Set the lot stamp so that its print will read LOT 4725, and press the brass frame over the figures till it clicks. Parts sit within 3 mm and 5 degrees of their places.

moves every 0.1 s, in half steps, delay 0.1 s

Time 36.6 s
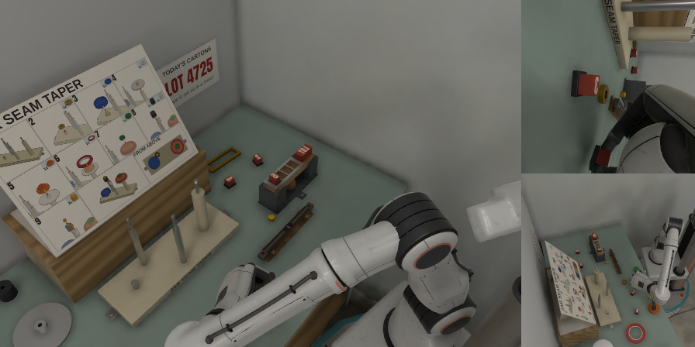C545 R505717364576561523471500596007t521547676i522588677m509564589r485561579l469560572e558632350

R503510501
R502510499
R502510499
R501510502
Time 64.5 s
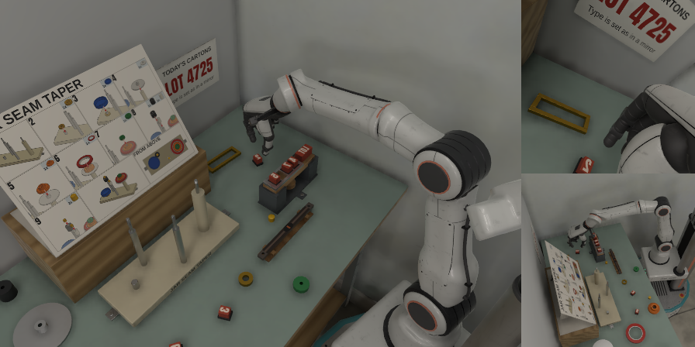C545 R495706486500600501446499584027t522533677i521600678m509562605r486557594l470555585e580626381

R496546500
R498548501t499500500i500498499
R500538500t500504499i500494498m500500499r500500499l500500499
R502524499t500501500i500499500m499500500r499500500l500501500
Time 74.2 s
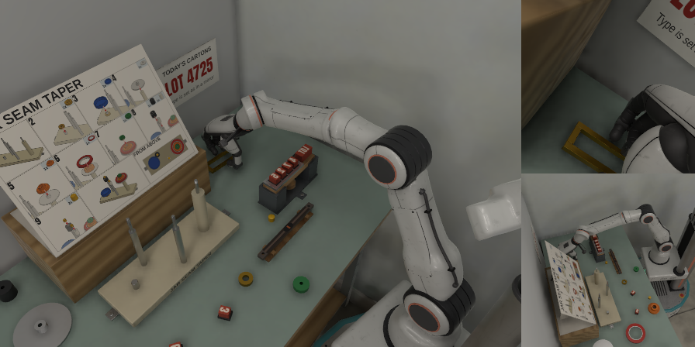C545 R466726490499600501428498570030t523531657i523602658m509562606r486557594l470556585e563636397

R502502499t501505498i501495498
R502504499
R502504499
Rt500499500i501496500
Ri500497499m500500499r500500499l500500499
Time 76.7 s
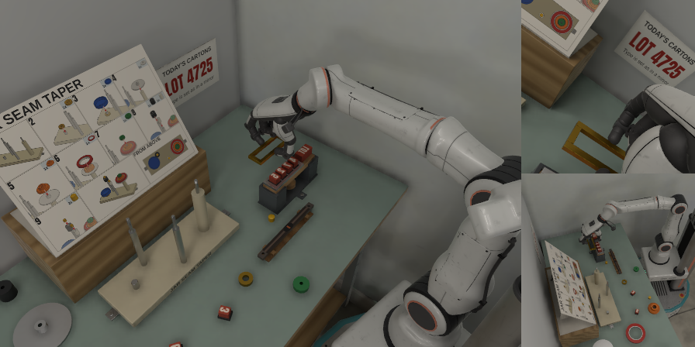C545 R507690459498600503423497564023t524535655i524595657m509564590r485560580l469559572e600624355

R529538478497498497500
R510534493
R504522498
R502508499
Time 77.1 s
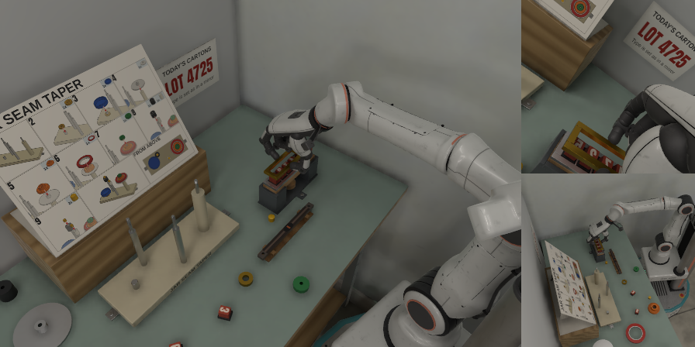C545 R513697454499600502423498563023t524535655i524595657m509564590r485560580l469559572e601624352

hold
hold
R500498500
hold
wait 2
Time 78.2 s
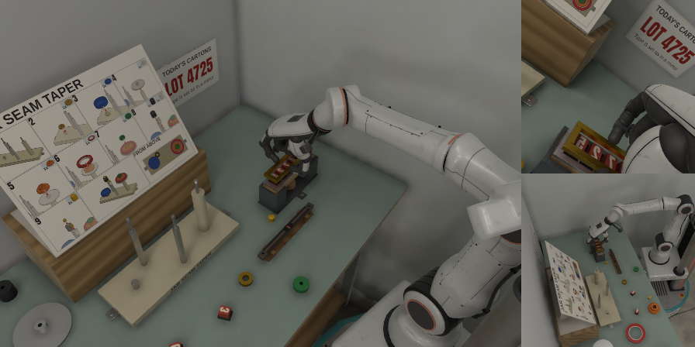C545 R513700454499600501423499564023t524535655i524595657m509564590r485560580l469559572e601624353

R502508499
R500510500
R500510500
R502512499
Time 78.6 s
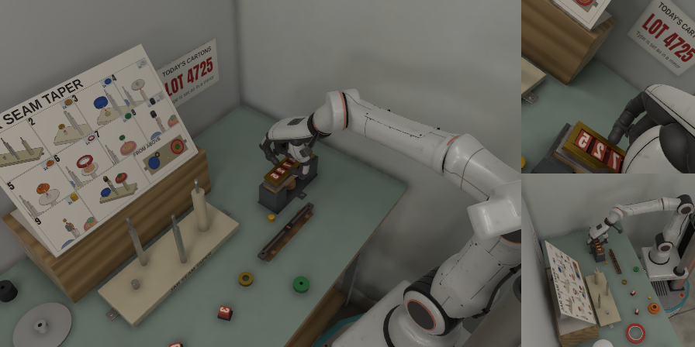C545 R513702454499600501423498564023t524535655i524595657m509564590r485560580l469559572e601624353

R502510499
R500508500
R500506500
R502498499
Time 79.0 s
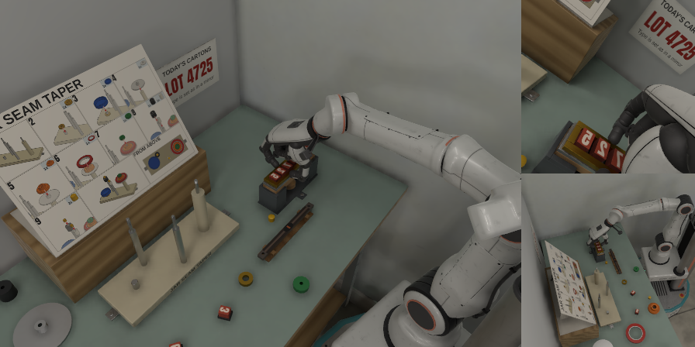C545 R512704454499600501423498564023t524535655i524595656m509564590r485560580l469559572e601624353

hold
hold
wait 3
Rt501505498i500495498m500500499
R501498502t500501500i500499500m500500499
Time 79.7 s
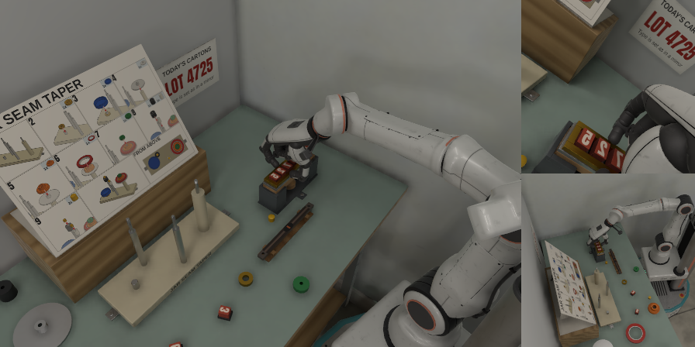C545 R513704454499600501423498564023t524535655i524595656m509564590r485560580l469559572e601624353

Rt500499500i500501500m500500501
R502498499t499499500i500501500m500500501
Rt499498500i500502500
R502498499t500498500i500502500
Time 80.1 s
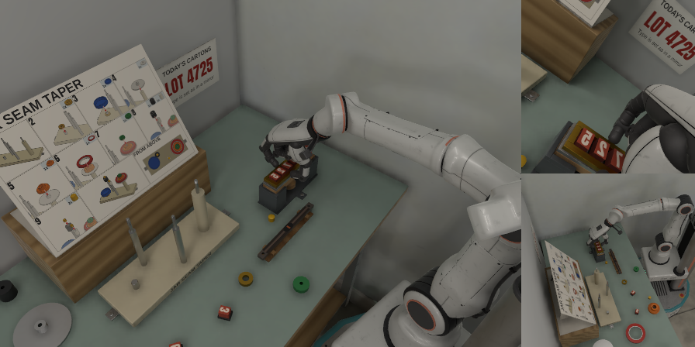C545 R513704454499600501423498564026t523533655i524596657m509564590r485560580l469559572e601624353

R502492499t499496504i499506501m500499504r500499502l500499502
R502488499t500498501m500499508r501496505l501496504
R502484499i499503501m500498510r500498508l501497507
R502486499t500501499m500500508r500499506l501499504
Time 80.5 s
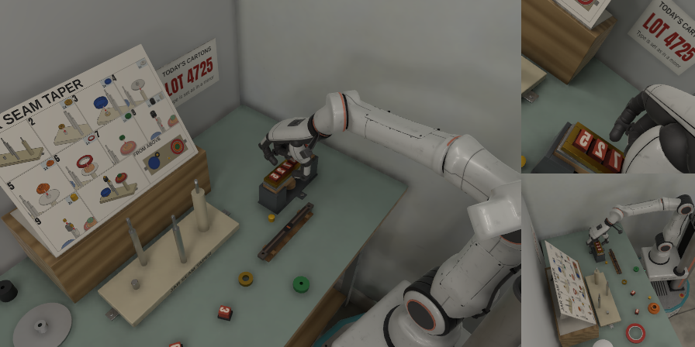C545 R513702454499600501423498564031t523530657i523602658m509562598r486557585l469556577e601624353

R500490500m500500506l501500503
Rm500500504r500500503l501500502
Rr500500503l500500502
Rr500500503l500500502
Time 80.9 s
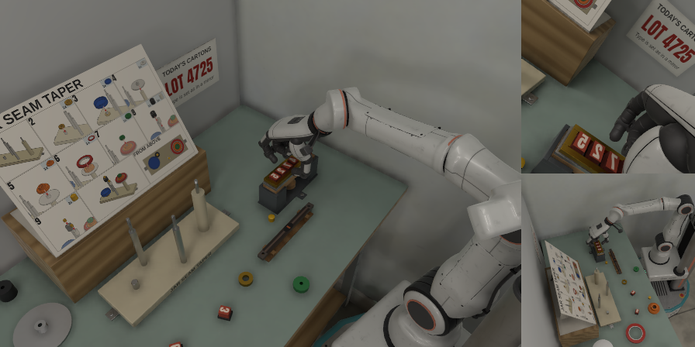C545 R513701454499600501423499564030t523530656i523602658m509562604r486557590l470556580e601624353

Rt501503498i501497498m500500501r500500504l501500504
R502500499t501509498i501492498
Rt500501500i500499500
R502500499t500502499i500498499m500500498r500500498l500500499
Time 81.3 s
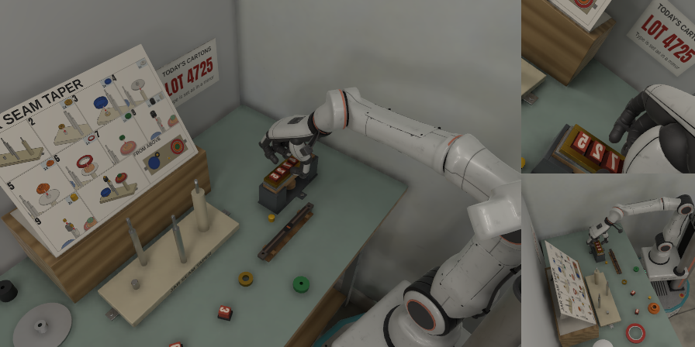C545 R513701454499600501423499564022t524536655i524597656m509561605r486557594l470556584e601624353

Ri501495500m500501500r500500499l500500501
R502502499t501506500i501495500m500500501r500500501l500500501
Ri501496500m500500501r500500501
R500504500i500498500
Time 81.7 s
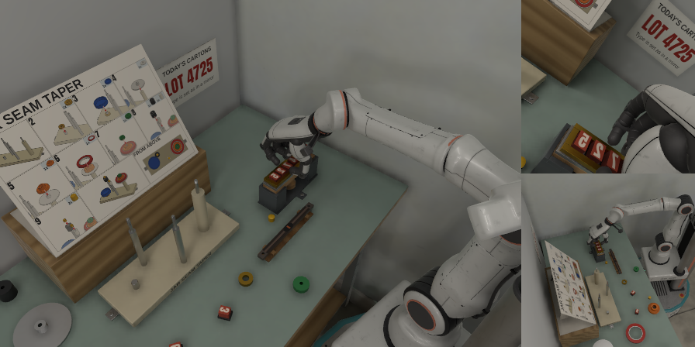C545 R513701454499600501423498564017t524539655i525593657m509562606r486557594l470556585e601624353

R500506500t500498500
R502512499t500501499i500496499m500500498r500500498l500500498
R502516499t500504498i501494498m500499495r500500496l501500496
R502520499t500507498i501493498r500500496l501501496
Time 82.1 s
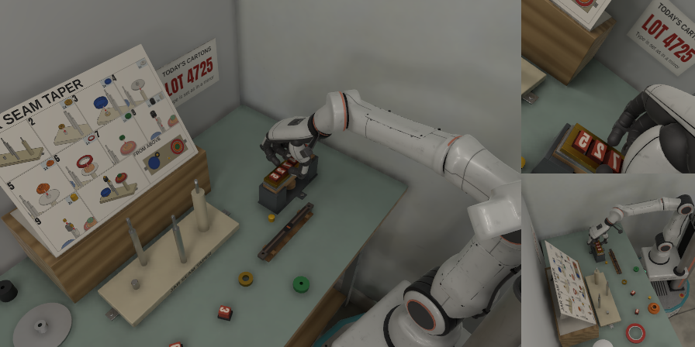C545 R513702454499600502423498564013t524541653i525589655m509561603r486557592l470556583e601624353

R502524499m500500495r500500496l501501496
R502528499t501504500i500499500m500500495r500500496l501501496
R502530499t501502501i500499501m500500496r500501496
R500530500t501501502i500500502m500500496r500501496l500501497
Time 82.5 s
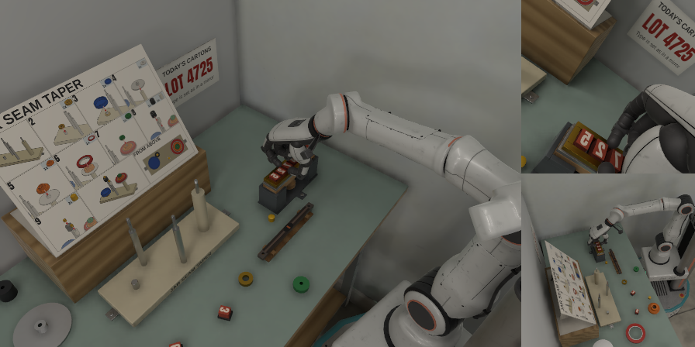C545 R513703454498600502423497564010t524542651i526587653m509561596r486557586l470557578e601624353

R500530500499500498500t500500503i499501503m500501496r500501497l500501497
R502530499m500502498r499502498l500501499
Rt500500503m500501501r499501501l500500501
R502526499i499502503m500500503l501499502
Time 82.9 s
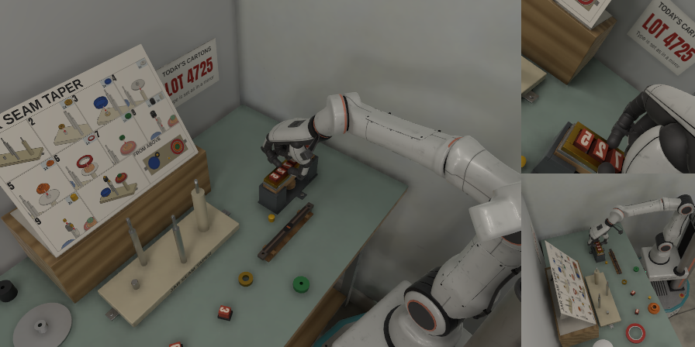C545 R513703454498600502423497564011t524542651i526586653m509563594r486559584l469558576e601624353

R502506499t501496510i499506509m500499505r500499503l501498503
R502478499t501486520i496518520m500499508r500500503l501498505
R505444496t496479521i496527522m500500507r500500503l500499506
R512418488t497477515i497525515m500500506r500500503l500499505
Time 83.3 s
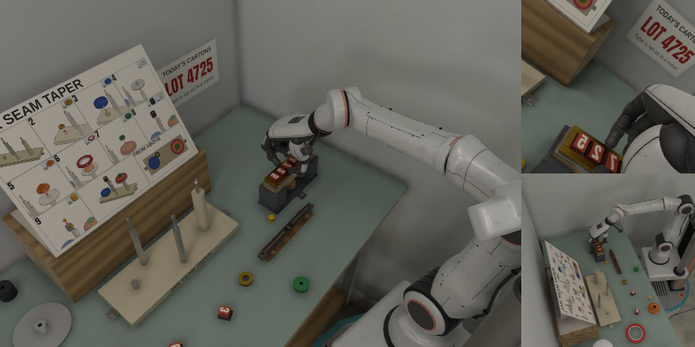C545 R513699454499600502423498564023t524535667i523598669m509561601r486558588l470556580e602624352

R520400476501500502500t498490505r500500503
R528404465t500498501r500500503
R527428468t500499501r500500503
R520454477500500500500
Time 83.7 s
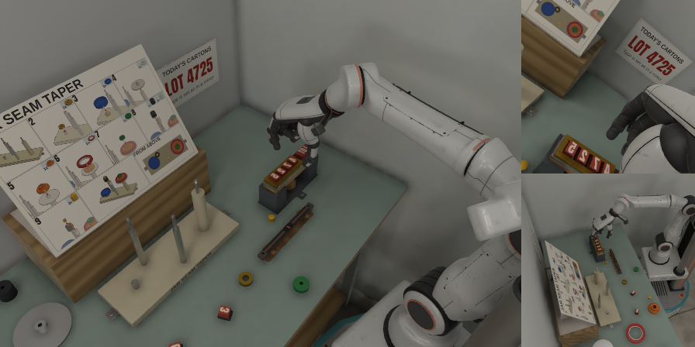C545 R517679448498600502423497564047t521520676i521615678m509561605r486558592l469555584e606625346

R511478491r500499502
hold
hold
hold
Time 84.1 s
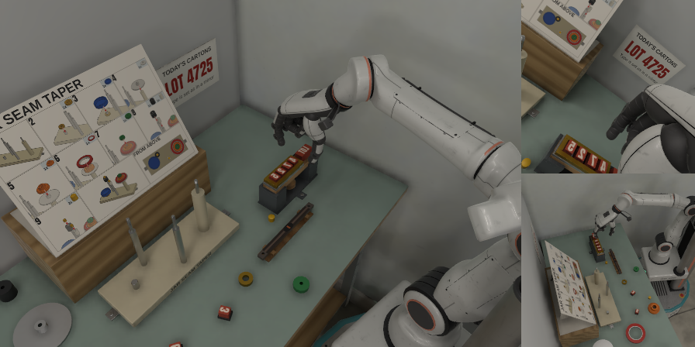C545 R519675446498600502423497564049t521518677i521615678m509561605r486557594l470555584e607626343

hold
hold
hold
hold
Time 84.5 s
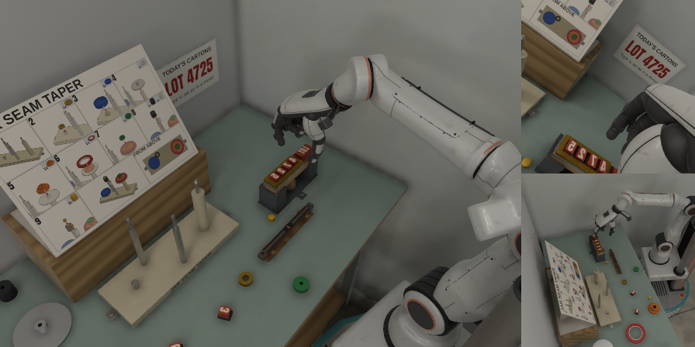C545 R519675446498600502423497564049t521518677i521615678m509561605r486557594l470555584e607626344

hold
hold
hold
hold
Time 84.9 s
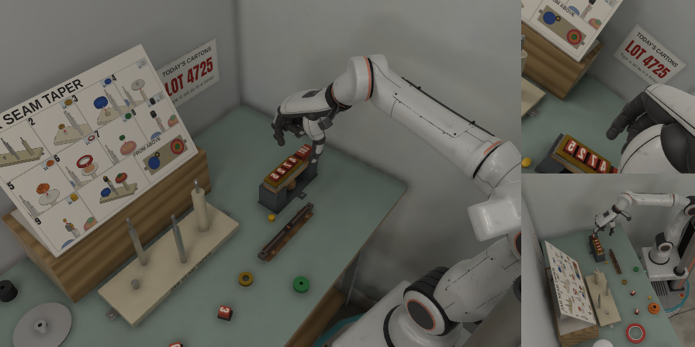C545 R519675446498600502423497564049t521518677i521615678m509561605r486557594l470555584e607626344

done
